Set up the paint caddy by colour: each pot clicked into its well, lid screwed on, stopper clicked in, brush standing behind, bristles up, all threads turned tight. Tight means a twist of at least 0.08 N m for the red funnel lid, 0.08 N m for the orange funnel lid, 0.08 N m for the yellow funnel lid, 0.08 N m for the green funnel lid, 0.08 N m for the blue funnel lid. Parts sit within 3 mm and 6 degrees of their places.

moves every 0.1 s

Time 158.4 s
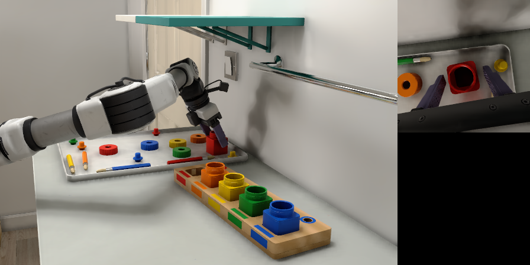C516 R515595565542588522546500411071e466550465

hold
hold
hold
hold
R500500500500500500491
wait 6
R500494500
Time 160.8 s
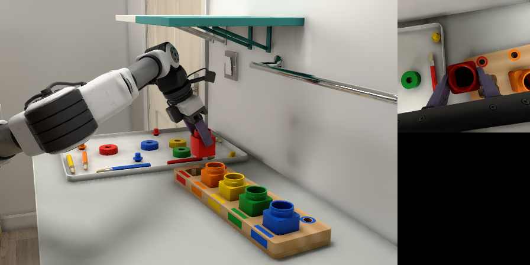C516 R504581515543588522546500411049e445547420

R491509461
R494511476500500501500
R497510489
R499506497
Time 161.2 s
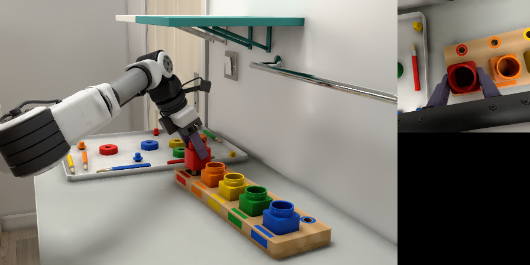C516 R502585504542588522546500411049e439553411

hold
hold
R501500500
hold
R501501500
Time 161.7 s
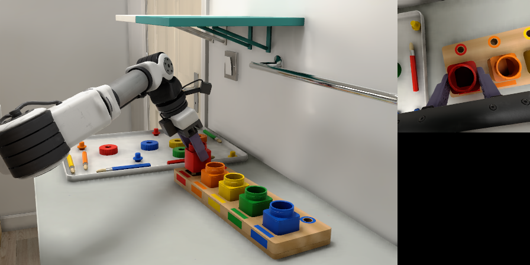C516 R502586504542588522546500411049e439553411

R501501500
R501502500
R501502500
R501504500
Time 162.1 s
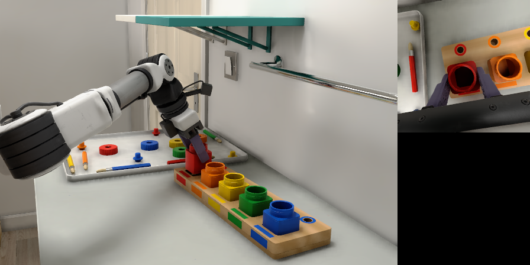C516 R502587504542588522546500411049e439553411

R501506500
R500509500
R500512500499500501500
R500514500
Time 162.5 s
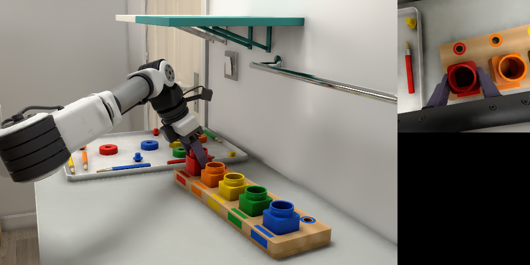C516 R502590504541588521546500411049e439555411

R501515501500500500500
R502514501
R503516501
R503519501
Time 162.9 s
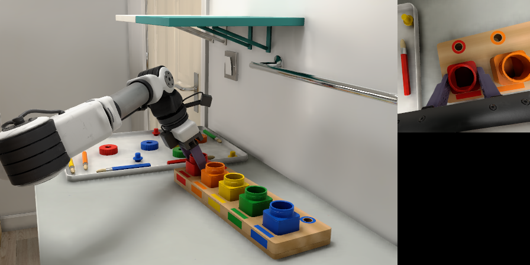C516 R502593504542588522546500411049e439556411

R504521501
hold
hold
R502511500
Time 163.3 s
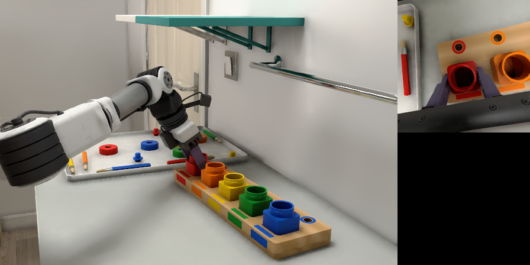C516 R502593504543587522546500411049e439556410

R501502500
R500499500
R500498500
R500498500
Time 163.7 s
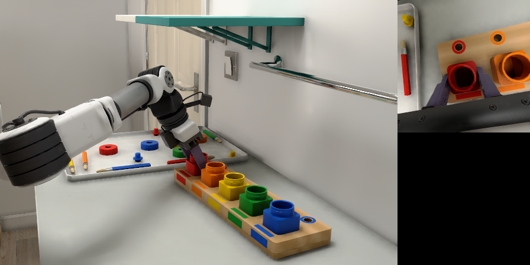C516 R503593504542588522546500411049e439556410

hold
R500498499
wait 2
R500500499
R500501500500500500515
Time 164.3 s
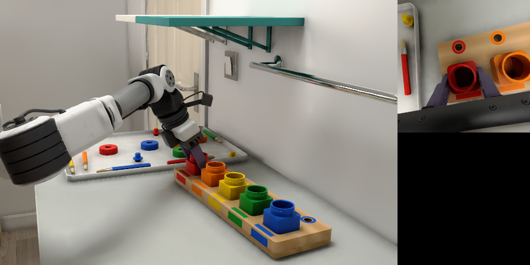C516 R503593504542588521546500411049e439556411

hold
R500501499
hold
hold
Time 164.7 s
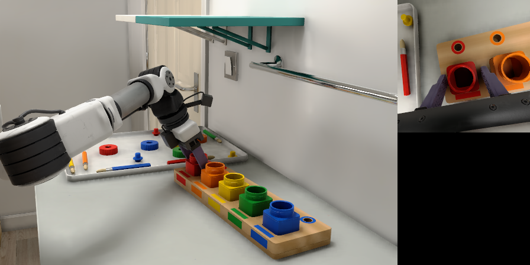C516 R503593503542588521546500411064e439556410

hold
R500495501
R500487501
R499477500
R497471500499499500500
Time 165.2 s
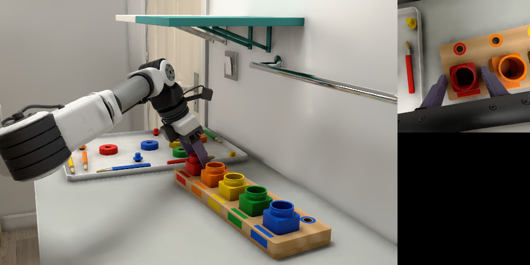C516 R502588504542588521546500411064e439553411

R488475503497496501500
R476485506495492502503
R463498512492487503500
R456510520490483503504
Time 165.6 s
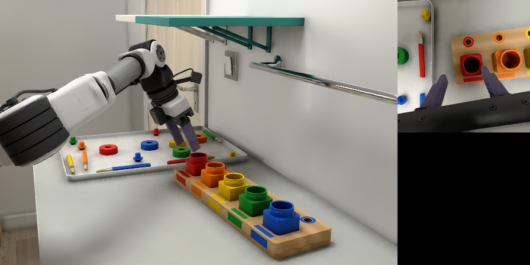C516 R493581506537591519556495417064e438548413

R460517531489481504500
R469518541489480505500
R482517548489479505500
R493515553490479505500e539499553
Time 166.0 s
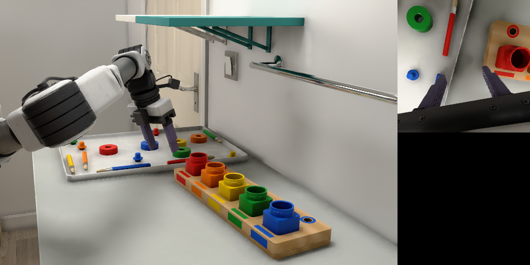C516 R479588522527595513578486439068e448544426

R501512556492479505500e543516560
R505511557492480505503e538518563
R505509557493479505500
R503506557493479505500
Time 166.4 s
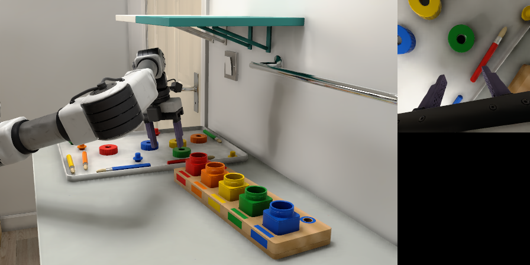C516 R480593546516598508593487467068e463549453

R495504555494479506500
R485502552495479506500
R473500543496480506500
R466499533496481506500e498494539
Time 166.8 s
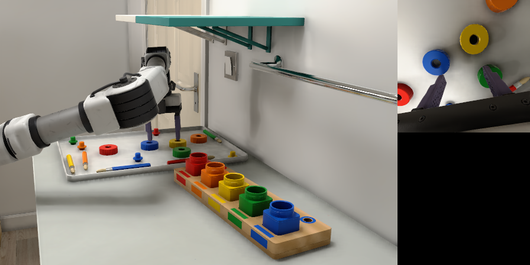C516 R474594568505600502600495498071e467550477

R469499521497486505500e497494525
R478499512499491503500
R488500505
R496500501
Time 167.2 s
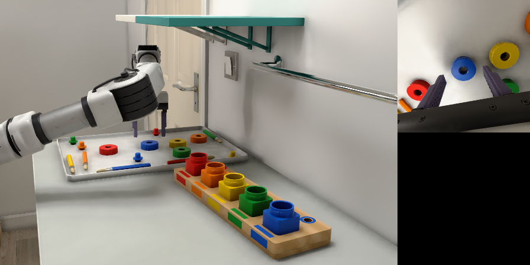C516 R464594574500600500599500513071e466548485

R500500500500500500500
hold
hold
R500504499
R501508499
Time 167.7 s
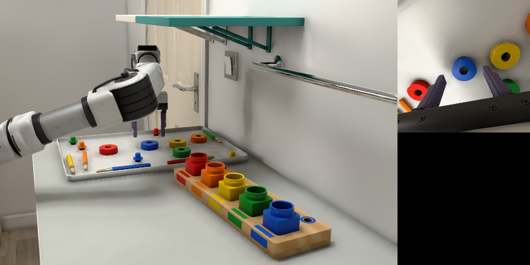C516 R464595574500600500599500513071e466549484

R501514500
R501517500
R500515499
R500510499
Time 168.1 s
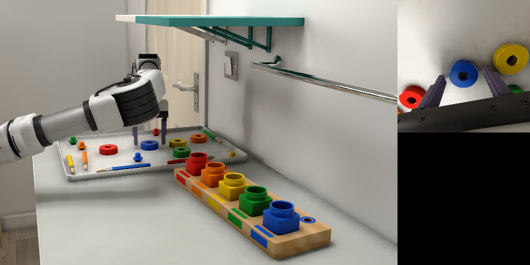C516 R464601574500600499599500513071e467551484

R500505500
hold
hold
R500500500500500500478
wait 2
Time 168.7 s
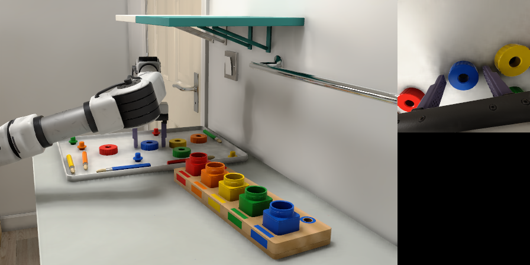C516 R464602574500600500599500513071e467552484

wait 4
R500500500500500500496
hold
hold
R500495497500499500505
